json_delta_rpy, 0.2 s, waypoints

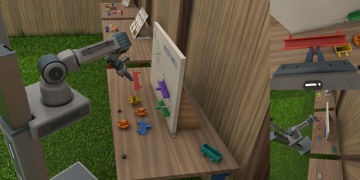R 681 107 131, 50 -38 -78, -66 -75 -6, 13. Base. Camera -401 -986 967, 61 60 -52, 71 -71 2

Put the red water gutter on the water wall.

{"arm": {"position": {"x": -1.1, "y": -40.1, "z": 39.9}, "rotation": {"roll": 0.6, "pitch": -0.9, "yaw": 1.1}, "grip": 0.00}}
